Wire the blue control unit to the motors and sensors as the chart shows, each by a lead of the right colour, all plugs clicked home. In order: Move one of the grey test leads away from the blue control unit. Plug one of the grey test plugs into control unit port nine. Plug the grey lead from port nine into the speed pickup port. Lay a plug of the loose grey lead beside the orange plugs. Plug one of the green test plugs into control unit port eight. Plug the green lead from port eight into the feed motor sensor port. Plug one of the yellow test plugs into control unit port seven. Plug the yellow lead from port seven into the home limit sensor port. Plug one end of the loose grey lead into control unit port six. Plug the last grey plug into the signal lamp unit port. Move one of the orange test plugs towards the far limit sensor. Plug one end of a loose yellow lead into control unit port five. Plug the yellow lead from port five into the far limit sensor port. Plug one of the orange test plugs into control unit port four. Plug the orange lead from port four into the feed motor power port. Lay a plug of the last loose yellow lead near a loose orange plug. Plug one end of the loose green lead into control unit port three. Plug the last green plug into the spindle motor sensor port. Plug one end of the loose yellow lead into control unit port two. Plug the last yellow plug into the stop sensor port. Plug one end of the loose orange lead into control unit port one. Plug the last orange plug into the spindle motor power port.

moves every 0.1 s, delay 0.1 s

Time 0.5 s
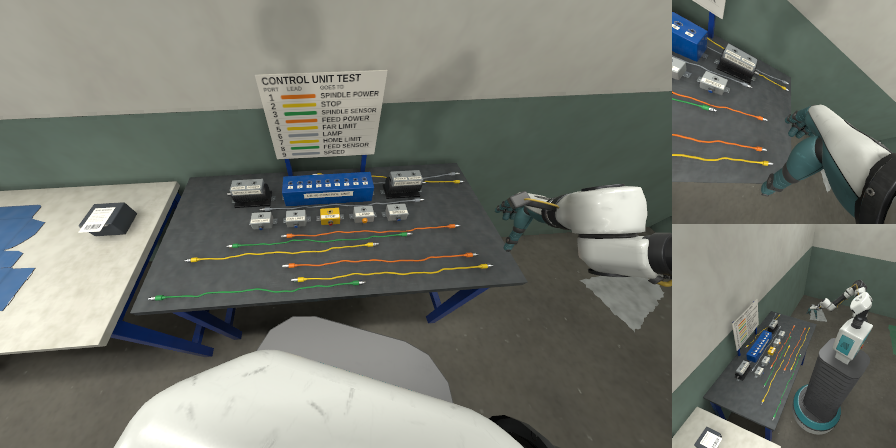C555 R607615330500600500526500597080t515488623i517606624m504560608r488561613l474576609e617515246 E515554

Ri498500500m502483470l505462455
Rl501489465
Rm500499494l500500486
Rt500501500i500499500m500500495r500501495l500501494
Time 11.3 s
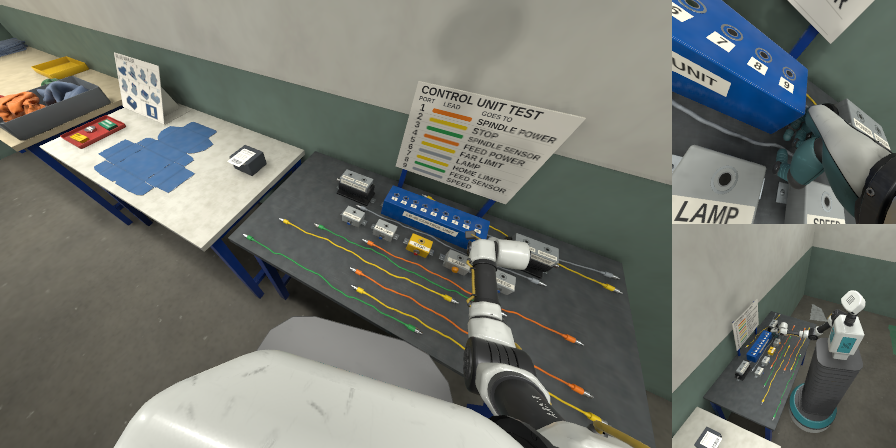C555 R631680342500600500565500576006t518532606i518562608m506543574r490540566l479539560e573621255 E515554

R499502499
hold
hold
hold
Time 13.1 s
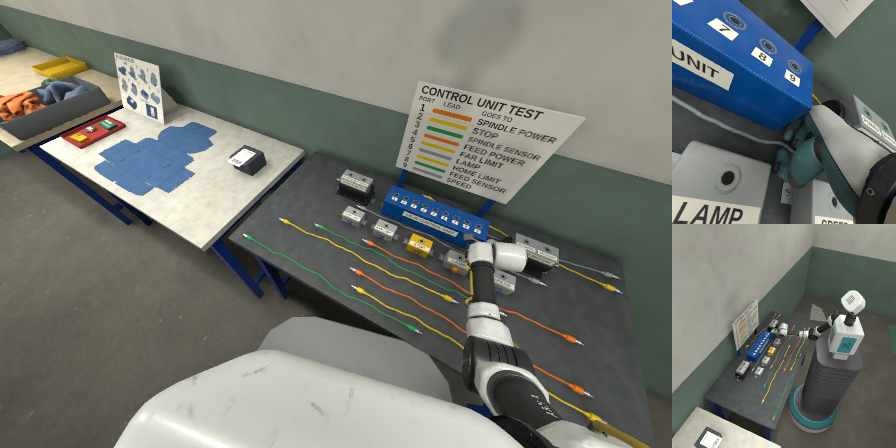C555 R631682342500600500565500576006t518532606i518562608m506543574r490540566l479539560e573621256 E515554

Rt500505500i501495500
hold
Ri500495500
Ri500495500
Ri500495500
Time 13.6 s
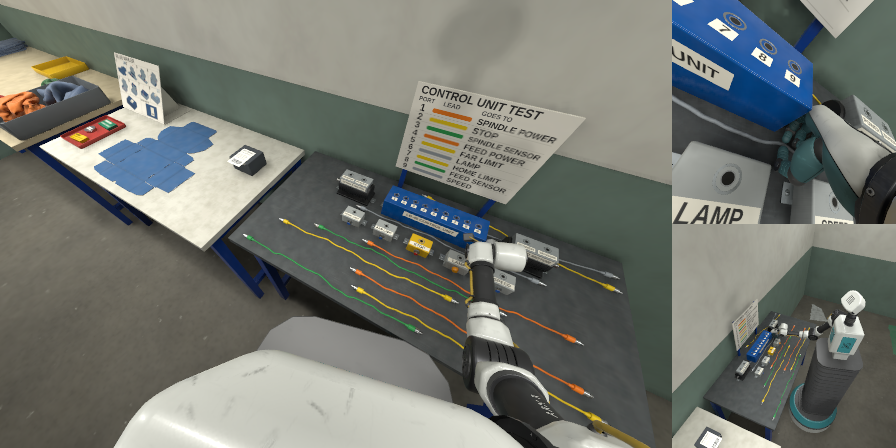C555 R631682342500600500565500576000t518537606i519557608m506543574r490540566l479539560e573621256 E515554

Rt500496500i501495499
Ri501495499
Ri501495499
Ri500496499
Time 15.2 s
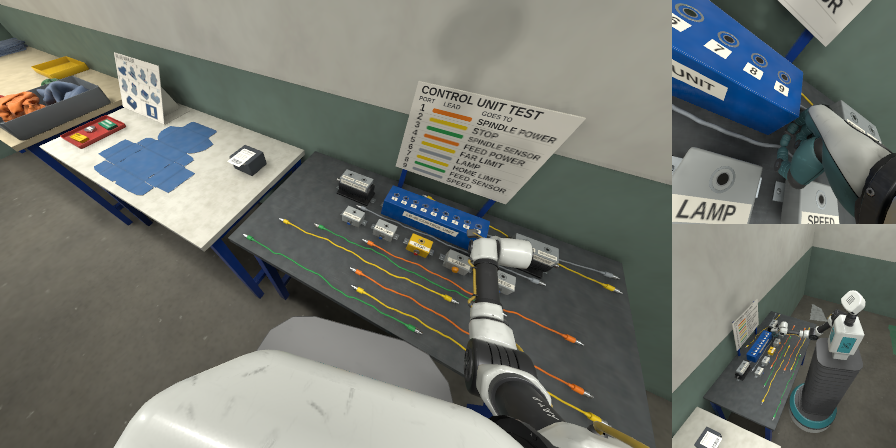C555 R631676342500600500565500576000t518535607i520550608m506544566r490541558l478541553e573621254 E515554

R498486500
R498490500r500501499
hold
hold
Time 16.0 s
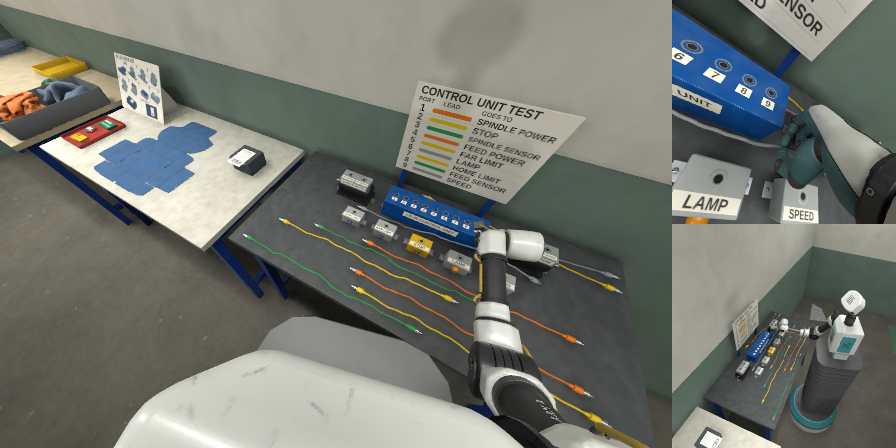C555 R630666342500600500565500576000t518535607i520550608m506545564r490542557l478541552e575621253 E515554

R499453500t500505498
R498452501
R497451505501499500500
R495451510502498499500
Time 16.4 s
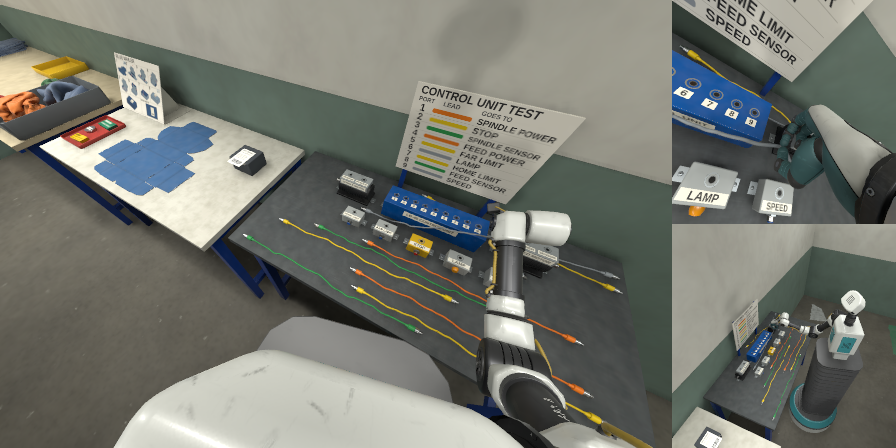C555 R630644343500600501565499576000t518535607i520550608m506545564r490542557l478541552e579619255 E515554

R492450516503498498500
R490449521504498498500
R489450524504497497500
R489450525504497497500
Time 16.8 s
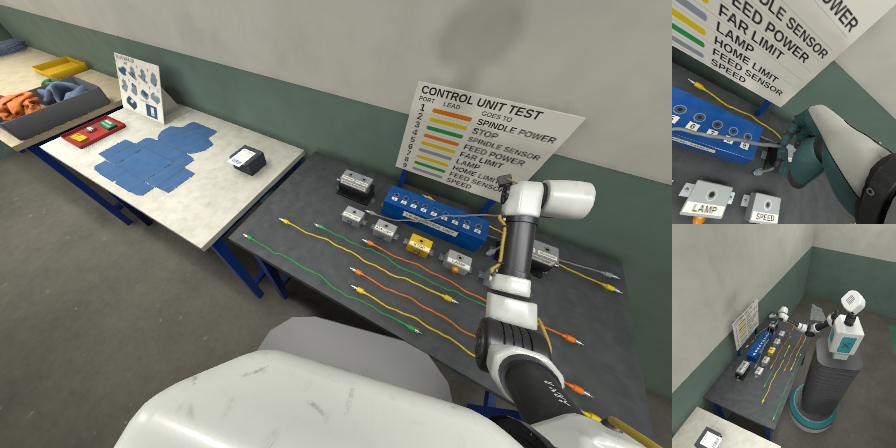C555 R628626350503600505563494578000t518535607i520550608m506545564r490542557l478541552e579615262 E515554

R490451523504497497500
R490449523504497497500
R489449523505497497500
R489451523505498497500
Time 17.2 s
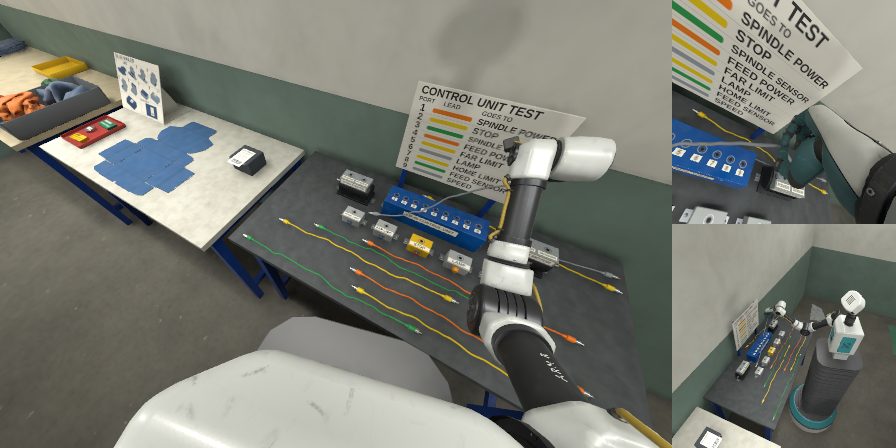C555 R624606360507599511559487580000t518535607i520550608m506545564r490542557l478541552e576607276 E515554

R489451523505498497500
R489450523504497497500
R489450523504497497500
R490450523505498497500
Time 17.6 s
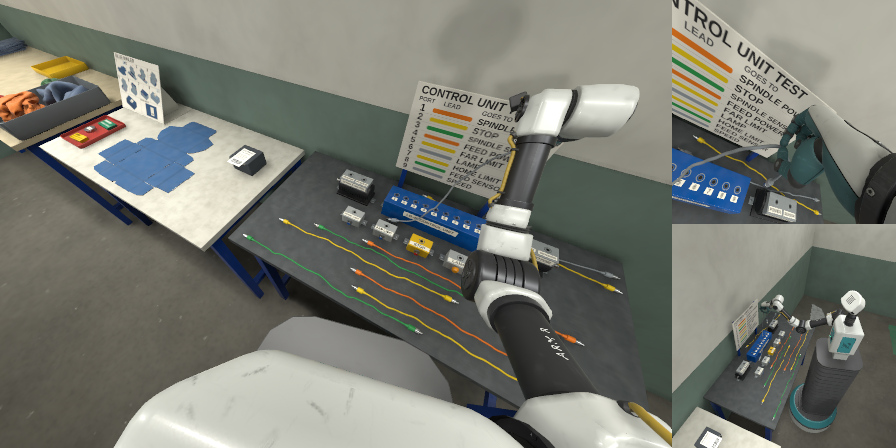C555 R621585371511598518555479581000t518535607i520550608m506545564r490542557l478541552e573596288 E515554

R489451523505498497500
R489450523505497497500
R489450523504497497500
R490450523504497496500
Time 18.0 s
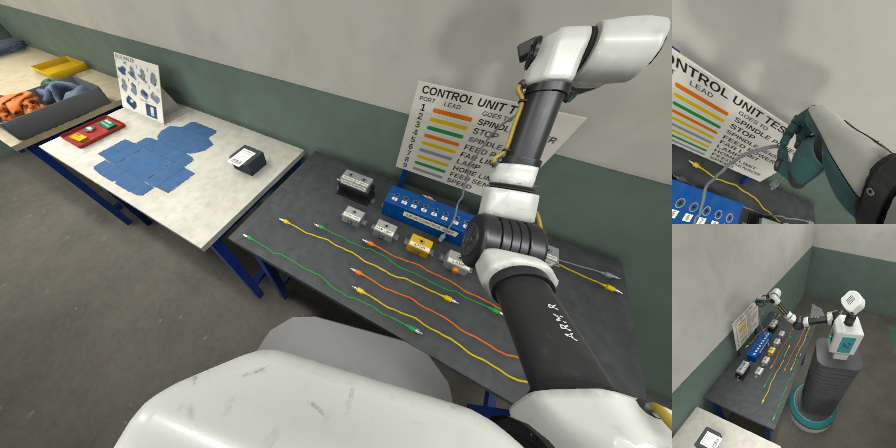C555 R617565381514596525551472581000t518535607i520550608m506545564r490542557l478541552e570581297 E515554

R491457519504498497500i500495497
R492465515504498498500
R495480508
R497492502
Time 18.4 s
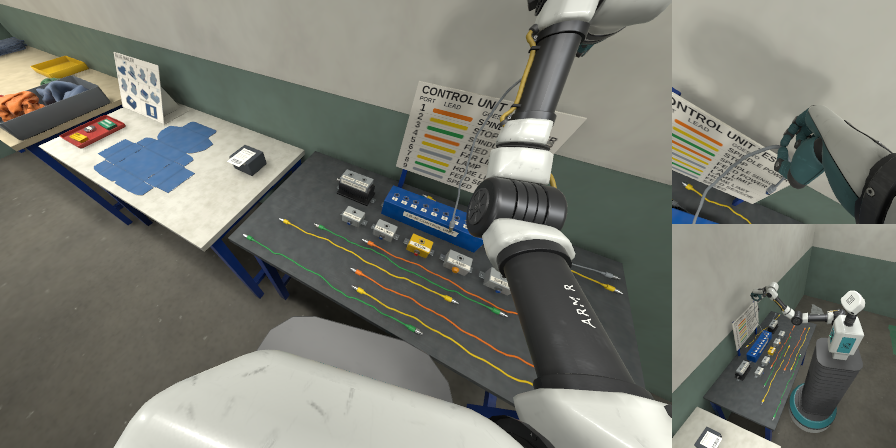C555 R614549389516594529547466582000t517535607i519550608m506545564r490542557l478541552e568566303 E515554

hold
hold
hold
hold
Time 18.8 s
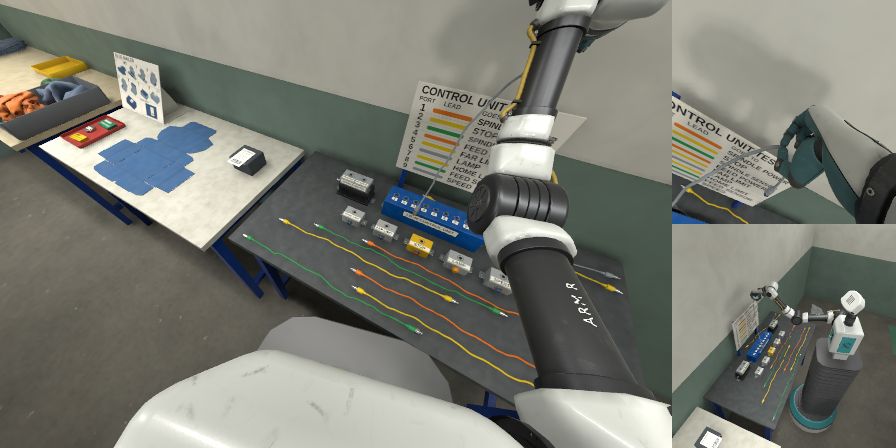C555 R614549390516594530547466581000t517535607i519550608m506545564r490542557l478541552e567564304 E515554

hold
hold
hold
B496502500
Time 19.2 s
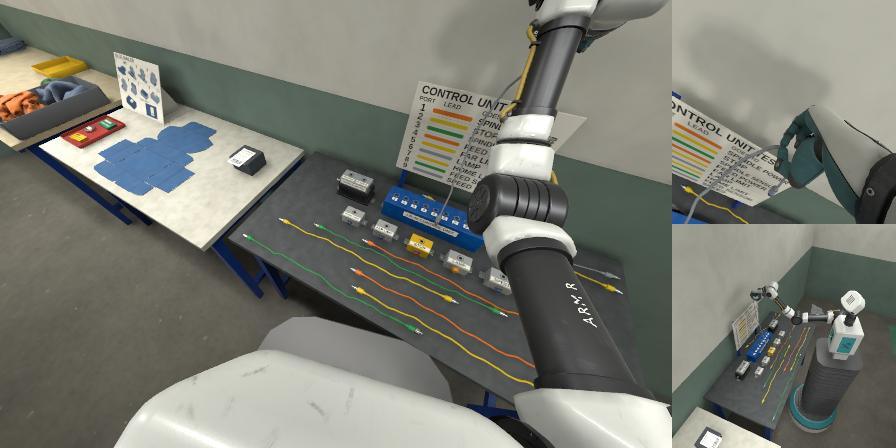C555 R614549390516594530547466581000t517535607i519550608m506545564r490542557l478541552e567565304 E515554

B487506500
R496497497 B475511499
B463516499
B453521499
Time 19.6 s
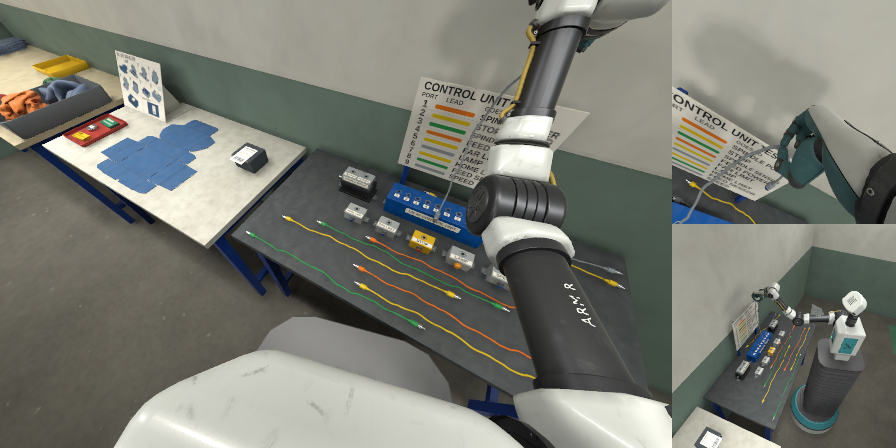C555 R613550388516594529547467582000t517535607i519550608m506545564r490542557l478541552e566565303 E515554

B446524499
B443525499
B442526499
B445525499
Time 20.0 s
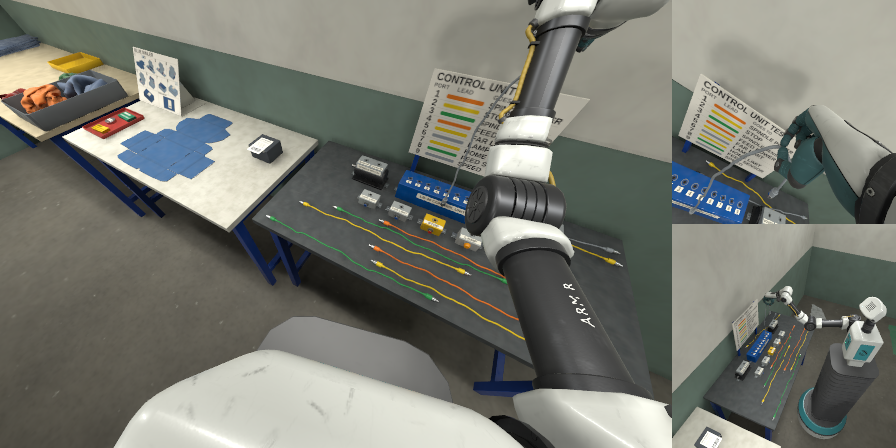C555 R613548389517594530547466581000t517535607i519550608m506545564r490542557l478541552e569565307 E515554

B451522499
B461517499
B471513499
B483508499
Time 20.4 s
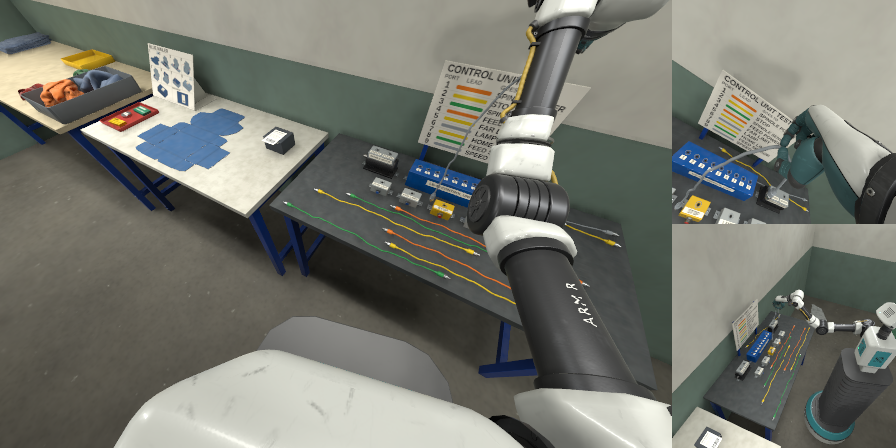C555 R614548390517594530547466581000t517535607i519550608m506545564r490542557l478541552e570565307 E515554

hold
hold
hold
hold
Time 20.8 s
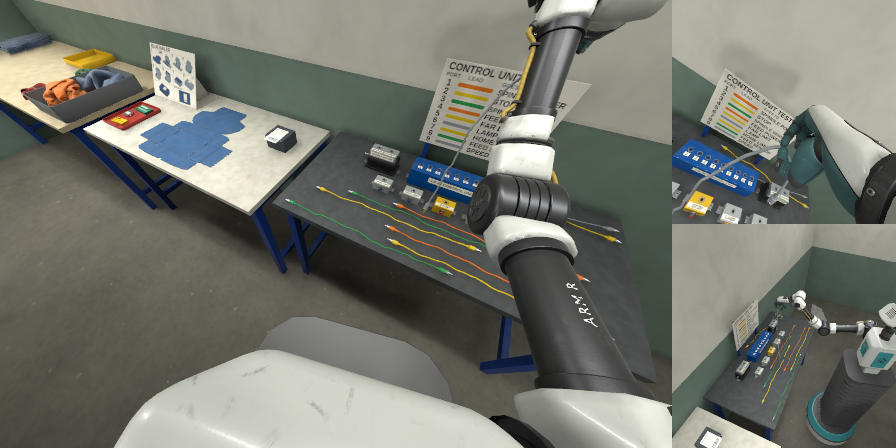C555 R614549390516594530547466581000t517535607i519550608m506545564r490542557l478541552e567564304 E515554

hold
hold
hold
hold
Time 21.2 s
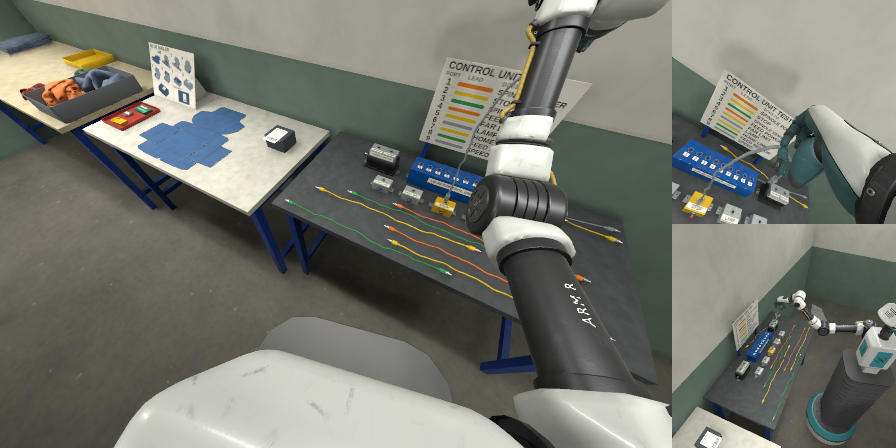C555 R614548389517594530547466581000t517535607i519550608m506545564r490542557l478541552e567565304 E515554

hold
hold
hold
hold
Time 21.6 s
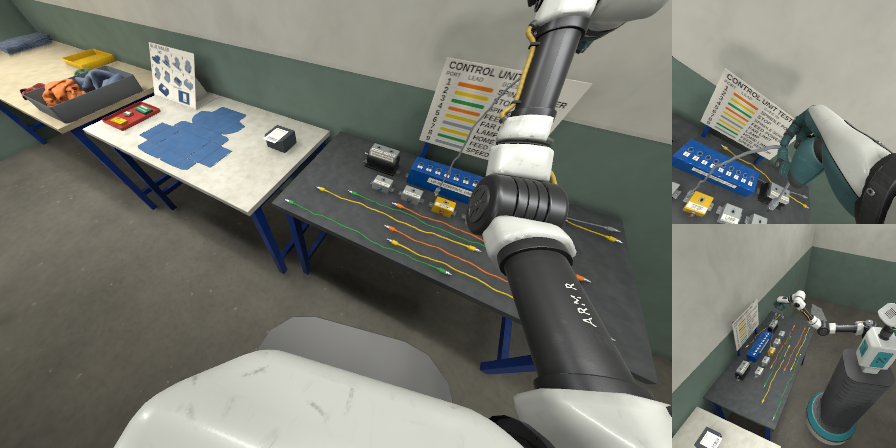C555 R614549390516594530547466581000t517535607i519550608m506545564r490542557l478541552e567565303 E515554

R499497499500500499500
hold
hold
hold
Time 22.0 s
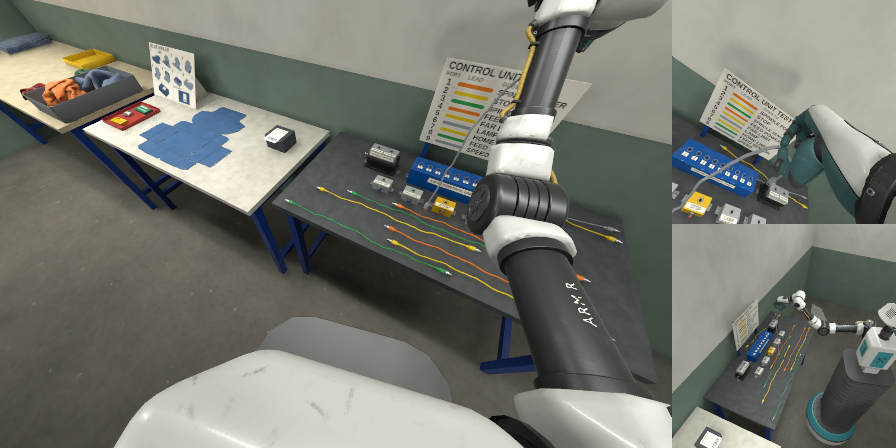C555 R614549390517594530547466581000t517535607i519550608m506545564r490542557l478541552e567565304 E515554

hold
R489498493500501500500
R478498488
R467498484
